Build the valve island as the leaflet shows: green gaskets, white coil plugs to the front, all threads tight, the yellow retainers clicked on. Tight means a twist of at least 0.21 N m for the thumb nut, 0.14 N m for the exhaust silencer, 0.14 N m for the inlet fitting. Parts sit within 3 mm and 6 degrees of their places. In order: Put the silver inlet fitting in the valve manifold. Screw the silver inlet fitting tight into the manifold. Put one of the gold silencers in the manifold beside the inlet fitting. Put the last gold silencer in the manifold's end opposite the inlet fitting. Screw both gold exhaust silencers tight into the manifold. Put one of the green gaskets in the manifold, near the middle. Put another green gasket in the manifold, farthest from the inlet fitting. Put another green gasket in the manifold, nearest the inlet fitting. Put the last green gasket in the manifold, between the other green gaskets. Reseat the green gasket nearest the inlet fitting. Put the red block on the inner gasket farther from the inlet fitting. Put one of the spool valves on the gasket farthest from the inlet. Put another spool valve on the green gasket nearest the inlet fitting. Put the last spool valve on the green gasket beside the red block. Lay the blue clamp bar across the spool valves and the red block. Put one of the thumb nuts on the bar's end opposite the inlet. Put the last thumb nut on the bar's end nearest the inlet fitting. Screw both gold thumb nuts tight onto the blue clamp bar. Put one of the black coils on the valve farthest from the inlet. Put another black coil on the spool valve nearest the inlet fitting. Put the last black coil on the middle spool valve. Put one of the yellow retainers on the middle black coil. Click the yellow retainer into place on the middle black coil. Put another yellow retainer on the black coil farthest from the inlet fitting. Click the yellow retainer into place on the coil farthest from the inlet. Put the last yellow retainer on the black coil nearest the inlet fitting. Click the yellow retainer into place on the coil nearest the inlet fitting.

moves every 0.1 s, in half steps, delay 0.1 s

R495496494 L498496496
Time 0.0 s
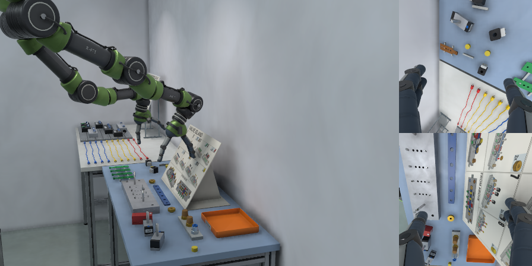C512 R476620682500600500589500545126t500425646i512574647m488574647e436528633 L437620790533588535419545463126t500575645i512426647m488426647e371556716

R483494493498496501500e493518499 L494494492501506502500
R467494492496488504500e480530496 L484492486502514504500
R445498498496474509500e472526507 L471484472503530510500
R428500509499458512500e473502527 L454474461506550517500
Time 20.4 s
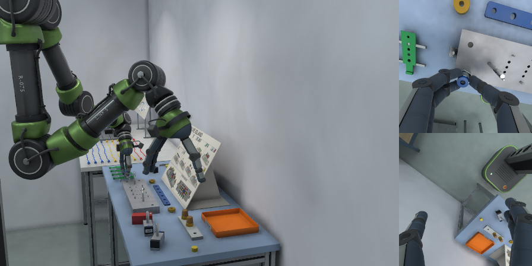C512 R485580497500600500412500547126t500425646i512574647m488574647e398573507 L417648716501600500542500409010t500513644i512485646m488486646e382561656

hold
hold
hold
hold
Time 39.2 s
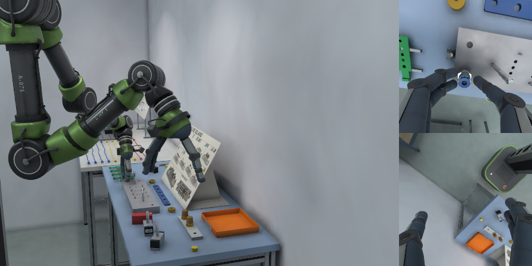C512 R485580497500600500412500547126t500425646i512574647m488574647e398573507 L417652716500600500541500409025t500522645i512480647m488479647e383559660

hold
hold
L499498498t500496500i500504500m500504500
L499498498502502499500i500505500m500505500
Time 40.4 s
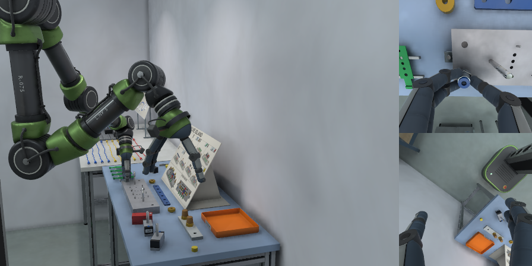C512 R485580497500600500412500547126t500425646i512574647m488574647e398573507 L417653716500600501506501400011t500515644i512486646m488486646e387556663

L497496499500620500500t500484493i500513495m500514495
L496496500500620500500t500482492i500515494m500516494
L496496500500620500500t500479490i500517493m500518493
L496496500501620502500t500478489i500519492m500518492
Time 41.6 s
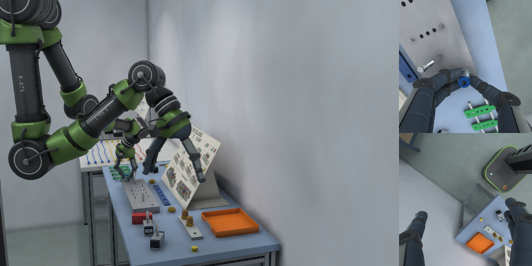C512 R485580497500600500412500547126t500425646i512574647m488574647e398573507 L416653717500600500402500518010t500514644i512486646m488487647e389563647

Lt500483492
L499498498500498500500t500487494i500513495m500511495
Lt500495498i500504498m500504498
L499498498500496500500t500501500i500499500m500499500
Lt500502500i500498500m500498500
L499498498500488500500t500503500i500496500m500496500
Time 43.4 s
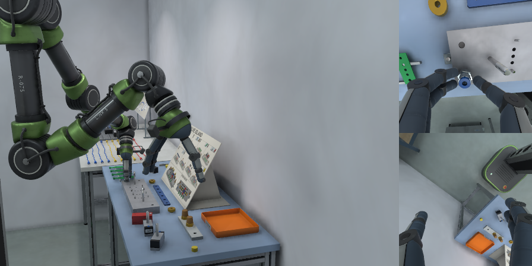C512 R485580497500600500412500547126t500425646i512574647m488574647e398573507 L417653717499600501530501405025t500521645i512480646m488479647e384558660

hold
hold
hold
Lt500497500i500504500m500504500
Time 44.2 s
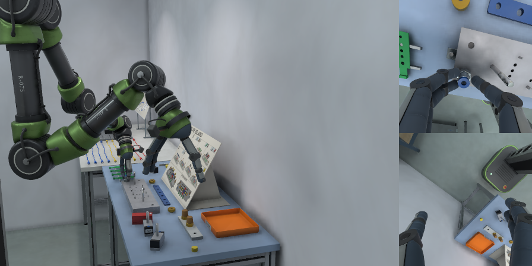C512 R485580497500600500412500547126t500425646i512574647m488574647e398573507 L417653716500600500541500409017t500517645i512483646m488484647e383559659

L499498498500510500500t500498499i500502499m500502499
L499498498502548499500t500491496i500507497m500508497
L496498497502592499500t500487494i500510496m500511495
L497496499503626501500
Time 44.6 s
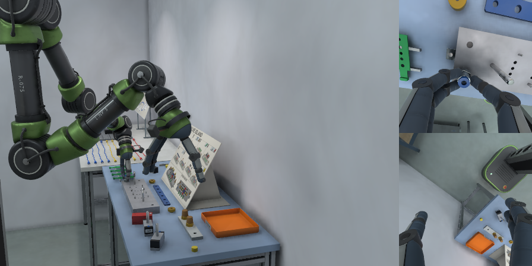C512 R485580497500600500412500547126t500425646i512574647m488574647e398573507 L417653716501600500527500404011t500514644i512486646m488486646e385557662

L497496499501640502500t500485493i500512495m500513494
L497496499501644502500t500482492i500514495m500515494
L497496499501646502500t500480490i500516493m500516493
L497496499501646502500m500517493
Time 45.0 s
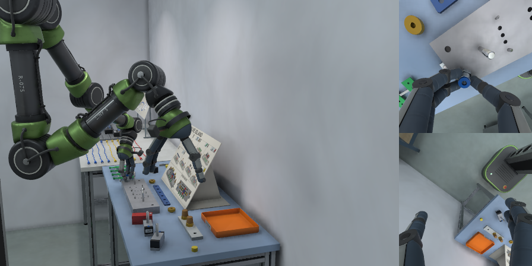C512 R485580497500600500412500547126t500425646i512574647m488574647e398573507 L416653716501600501448501415010t500514644i512486646m488487646e392554663

L498496501501646502500m500516493
L498496501502646504500
L498496501502638504500
L498496501502598504500
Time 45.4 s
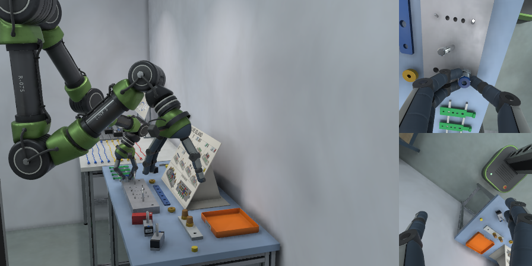C512 R485580497500600500412500547126t500425646i512574647m488574647e398573507 L416653717502600500401502485010t500514644i512486646m488487646e390561651

hold
Lt500482491
Lt500487494i500511495m500512494
Lt500488495i500510496m500511495
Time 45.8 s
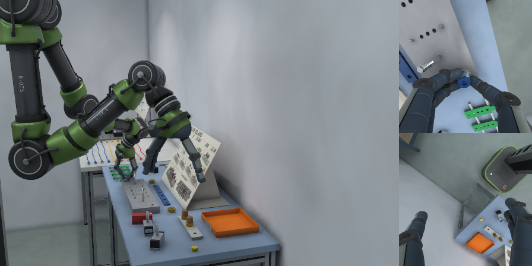C512 R485580497500600500412500547126t500425646i512574647m488574647e398573507 L416653717501600500402501517010t500514644i512486646m488487646e389563647

Lt500491497i500508497m500508497
Lt500497499i500503499m500503499
Lt500501500i500499500m500499500
L499496498500498500500t500502500i500498500m500498500
L499496498500490500500t500503500i500496500m500496500
L499498498500450500500t500503500m500496500
L498500496500404500500i500497500m500497500
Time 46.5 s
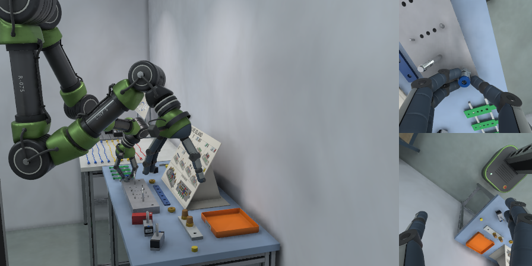C512 R485580497500600500412500547126t500425646i512574647m488574647e398573507 L416652717501600500401501514016t500517644i512483646m488484646e390562649

L500498496500370500500t500502500i500498500m500497500
L500498496498360501500t500502500i500498500
L498496496497358499500m500498500
L498496496497356499500t500502501
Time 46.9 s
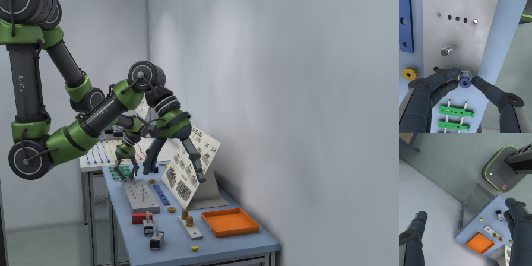C512 R485580497500600500412500547126t500425646i512574647m488574647e398573507 L417653717500600501418501443022t500520644i512481646m488481646e393555661

L499496494497356499500
L499496494497356499500i500499501
L501496497498356496500
L501498497498364496500
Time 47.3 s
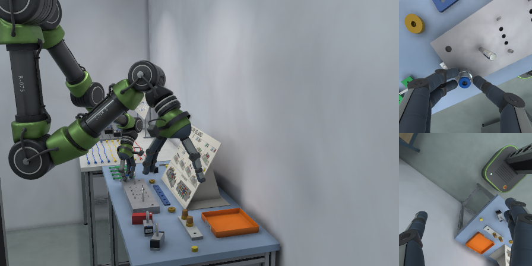C512 R485580497500600500412500547126t500425646i512574647m488574647e398573507 L417653717499600501490501401025t500521645i512480647m488480646e387555664

L501498497498404496500
L500498496499450498500
hold
hold
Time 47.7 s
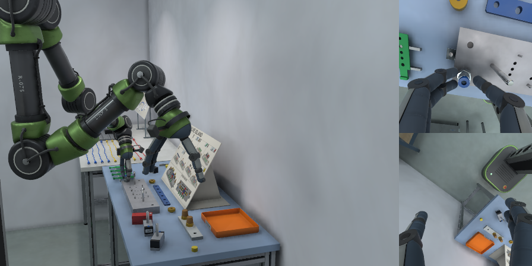C512 R485580497500600500412500547126t500425646i512574647m488574647e398573507 L417652716500600500542500409025t500521645i512479647m488480646e383559659

hold
Lt500496500i500505500m500504500
L497498499502502499500t500495500i500506500m500505500
Lt500495500i500506499
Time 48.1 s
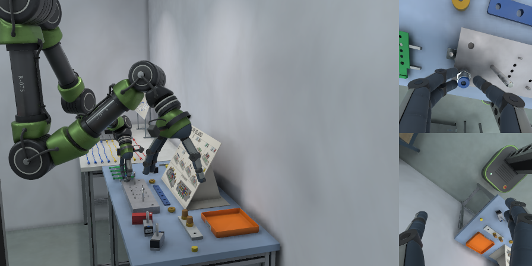C512 R485580497500600500412500547126t500425646i512574647m488574647e398573507 L417652716500600500542500409021t500520645i512481647m488481646e383559659

L498498496500504500500t500495500i500506499m500505500
L498498496t500498499i500503499m500502499
L499498498500510500500t500489496i500509497m500508497
L499498498500540500500t500482491i500515494m500515494
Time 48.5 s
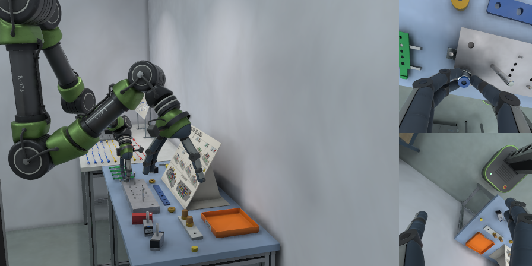C512 R485580497500600500412500547126t500425646i512574647m488574647e398573507 L417652716500600500540500409014t500516645i512485647m488484647e383559659

L496498497502576499500t500480490i500517493m500516493
L496498497502604499500
L496498497500616500500t500482491m500515494
L497496499499618503500t500482492
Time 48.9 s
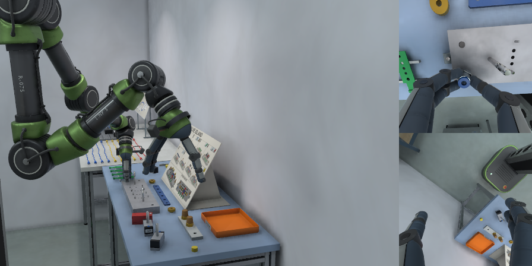C512 R485580497500600500412500547126t500425646i512574647m488574647e398573507 L417653716501600501497501400010t500514644i512487646m488486646e388555664

L496496500499620503500
L496498500501620502500
L496498502501620502500
L496498502501620502500
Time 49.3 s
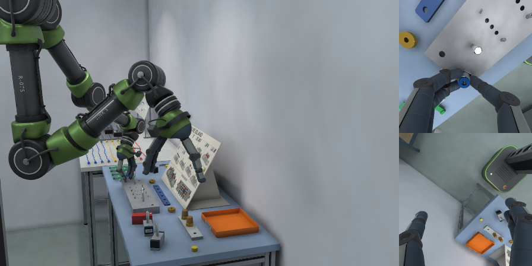C512 R485580497500600500412500547126t500425646i512574647m488574647e398573507 L416653716501600501431501427010t500514644i512487646m488486646e392555661

L496498502501620502500
L498498501501620502500t500483492i500515493m500514494
L499498503501614502500
L498498501501580502500m500514495
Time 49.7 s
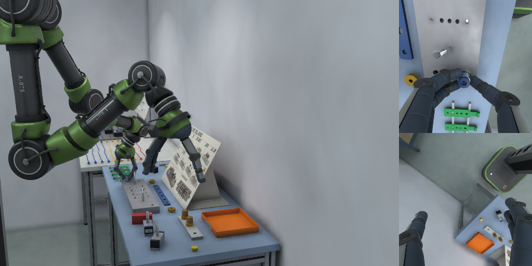C512 R485580497500600500412500547126t500425646i512574647m488574647e398573507 L416653717501600500400501491010t500514644i512487646m488486646e390561651

L498496501503542501500
hold
hold
hold
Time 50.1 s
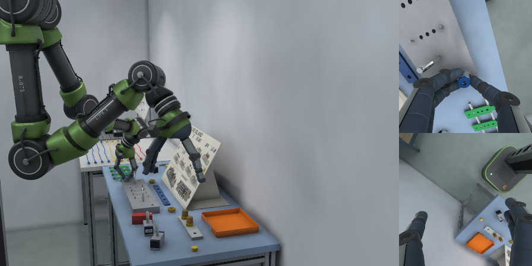C512 R485580497500600500412500547126t500425646i512574647m488574647e398573507 L416653717501600500402501518010t500514644i512486646m488486646e389563647

L499498498500500500500
hold
Lt500484493
hold
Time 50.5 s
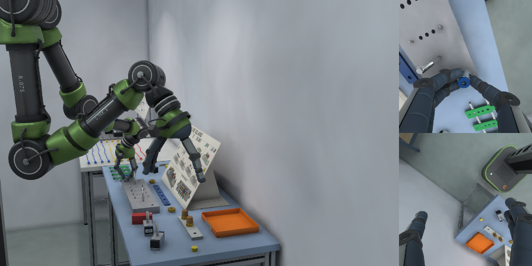C512 R485580497500600500412500547126t500425646i512574647m488574647e398573507 L416653717501600500402501519010t500514644i512487646m488486646e389563647

L499498498500500500500
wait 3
Lt500485494i500515494m500513495
L500498500501498502500t500493497i500507497m500506497
L500498500501496502500t500501500i500499500m500499500
Lt500502500i500498500m500498500
L498498501500488500500t500502500i500497500m500497500
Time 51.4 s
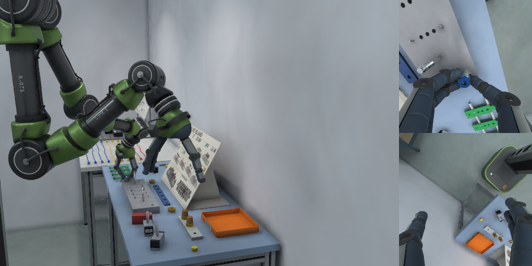C512 R485580497500600500412500547126t500425646i512574647m488574647e398573507 L416653717500600500401500517014t500516645i512486646m488485646e389563647

L499498498500450500500t500503500i500496500m500496500
L499498498499404498500t500503500i500496500m500496500
L500498496500372500500
L498498496498360501500t500502500i500497500
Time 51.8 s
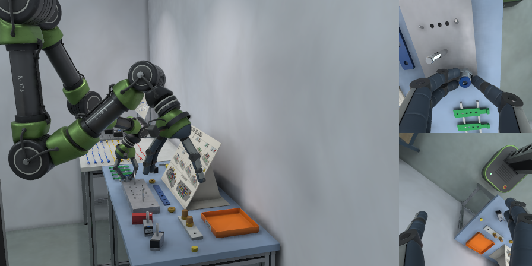C512 R485580497500600500412500547126t500425646i512574647m488574647e398573507 L417653717501600501404501472021t500519645i512482646m488481646e392559655

L497496495497356499500t500502500m500499500
L497496495497356499500
L499496494497356499500
L500496496497356499500
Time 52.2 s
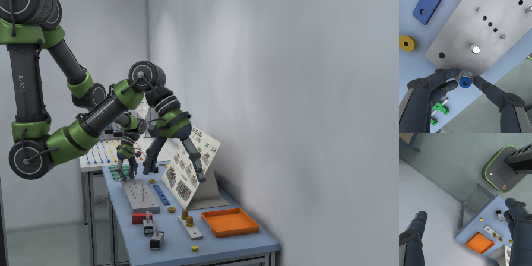C512 R485580497500600500412500547126t500425646i512574647m488574647e398573507 L417653717500600501459501409024t500521645i512480646m488480646e391553664

L501496497498356496500
L501498497498364496500
L500498496498404496500
hold
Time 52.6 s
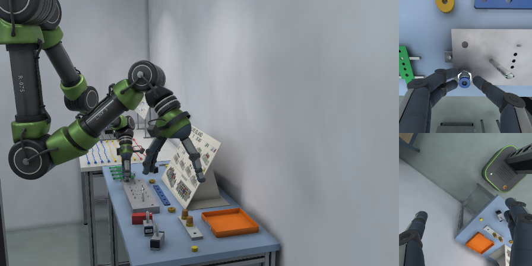C512 R485580497500600500412500547126t500425646i512574647m488574647e398573507 L417653716500600500536500407024t500521645i512480646m488480646e384558660

L501498497
hold
hold
Lt500497500i500504500m500503500
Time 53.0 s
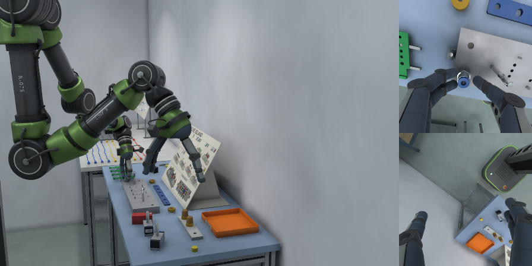C512 R485580497500600500412500547126t500425646i512574647m488574647e398573507 L417653716501600500542500409024t500521645i512480646m488480646e383559659

L496498497m500504500
Lt500497500i500504500m500504500
L496498497500502500500t500497500i500504500m500504500
L499498498t500497500i500504500m500504500
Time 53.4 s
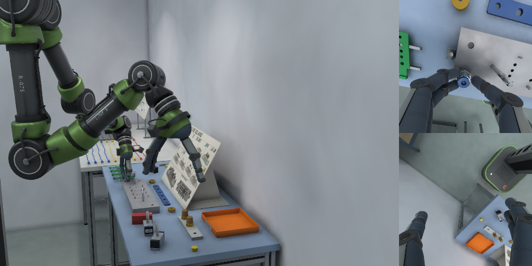C512 R485580497500600500412500547126t500425646i512574647m488574647e398573507 L417653716501600500541500409017t500518645i512484646m488484646e383559659

L499498498501510502500t500497500i500504500m500504500
L499498498501548502500t500499501i500501500m500501500
L496498497501592502500t500491496i500508497m500508497
L497498499500626500500t500481490i500515493m500515493
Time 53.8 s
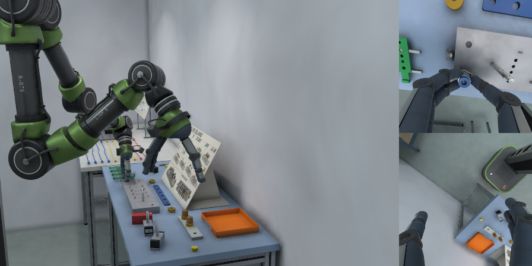C512 R485580497500600500412500547126t500425646i512574647m488574647e398573507 L417653716500600501518501402013t500516645i512486646m488486646e385557662

L496498497500640500500t500478488i500517492m500517492
L497496499500644500500t500481490m500515493
L497496499501644502500t500480490i500517492m500516493
L497496499501644502500t500479490i500518492m500517493
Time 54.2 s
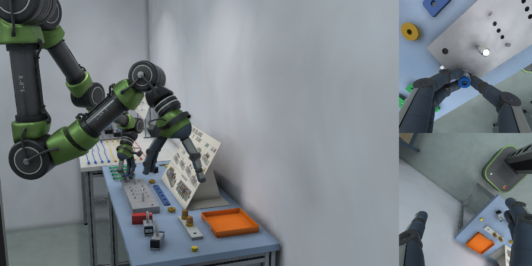C512 R485580497500600500412500547126t500425646i512574647m488574647e398573507 L416653717501600501438502421010t500514644i512487646m488487646e392554663

L497496499501646502500
L498496501501646502500i500519492
L498496501502638504500
L498496501502596504500
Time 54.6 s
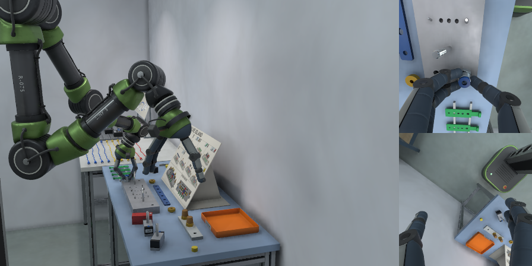C512 R485580497500600500412500547126t500425646i512574647m488574647e398573507 L416653717502600500400502496010t500514644i512486646m488487646e390561651

L497496499502550504500
Lt500481491i500518492
Lt500486494i500514494m500512495
Lt500488495i500512495m500511495
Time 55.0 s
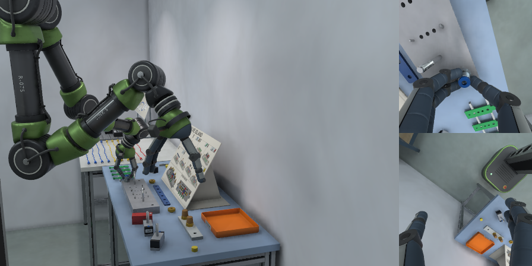C512 R485580497500600500412500547126t500425646i512574647m488574647e398573507 L416653717501600500402501518011t500514644i512486646m488487646e389563647

Lt500491497i500509497m500508497
Lt500497499i500503499m500503499
L497496499501498502500t500501500i500499500m500499500
Lt500502500i500498500m500498500
L499498498500488500500t500503500i500497500m500497500
L501498497500450500500t500504500i500496500m500496500
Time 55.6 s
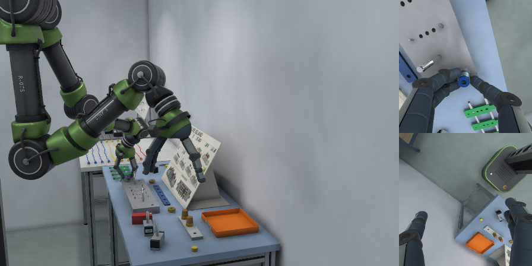C512 R485580497500600500412500547126t500425646i512574647m488574647e398573507 L416653717500600500401500516015t500516644i512484647m488484647e389563648

L501498497499404498500t500502500
L501498497500372500500t500502500i500497500m500496500
L498498496499360498500t500502501i500498500
L498498496497356499500
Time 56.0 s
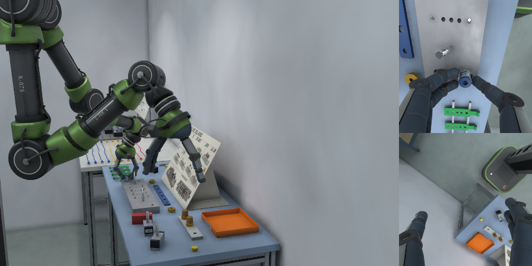C512 R485580497500600500412500547126t500425646i512574647m488574647e398573507 L417653717501600501412501452022t500519645i512480647m488480647e393557658

L497496495497356499500t500502501i500499500
L500496496497356499500
L499496494497356499500
L501496497499356498500
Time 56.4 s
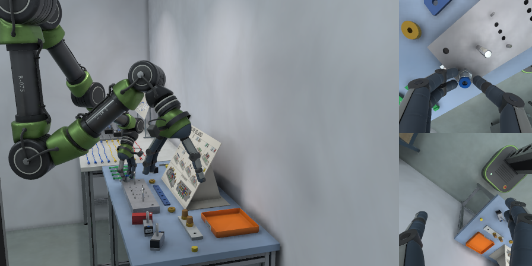C512 R485580497500600500412500547126t500425646i512574647m488574647e398573507 L417653717499600501479501402024t500521645i512480647m488480647e389554665

L501498497498364496500
L501498497498404496500
hold
L501498497
